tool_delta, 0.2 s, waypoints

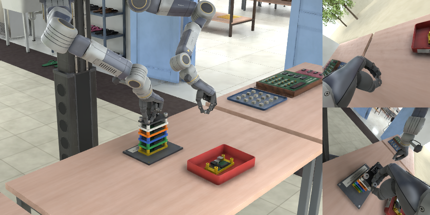R -41 725 1708, 0 100 0, 46 0 89, 9, tips 15 34 124, 23 57 125, 6 58 125, -10 42 56, -22 41 51. L 200 768 1918, 0 100 0, -100 0 1, 9, tips 15 -33 124, 24 -56 126, 6 -58 125, -10 -43 56, -22 -42 51. Base. Camera 1686, 0 37 93, 100 -1 0

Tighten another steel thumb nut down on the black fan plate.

R499500500500499547491t501511496i499494498m500495498r500500500l500500500 L500500500500500500491t500488496i499505498m500507497r500500500l500500500 B500500500
